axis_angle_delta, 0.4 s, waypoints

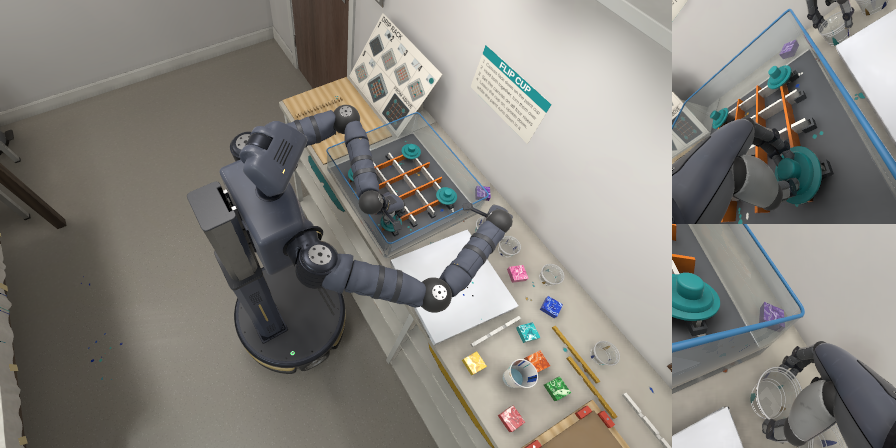R 698 -295 41, 0 0 -100, 88 47 0, 60, tips 15 10 124, 24 85 125, 7 84 125, -9 40 62, -21 39 56. L 417 -113 59, 0 2 -100, -99 -17 -1, 20, tips 15 -29 125, 24 -65 125, 7 -64 126, -10 -43 56, -22 -42 51. Base. Camera -105 -642 1274, 24 43 -87, 87 -50 0

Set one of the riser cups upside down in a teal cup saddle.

right position: 0.0 0.0 1.4; gripper: 4.5; thumb: 0.0 0.7 0.0; index: 0.0 -0.3 0.0; middle: 0.0 -0.3 0.0; ring: 0.0 0.0 -0.3; little: 0.0 0.1 -0.2
left position: 0.0 0.0 0.1; gripper: 2.2; thumb: 0.0 0.2 0.0; index: 0.0 -0.2 0.0; middle: 0.0 -0.2 0.0; ring: 0.0 0.0 0.0; little: 0.1 0.1 0.0
base: 0.0 0.0 0.0
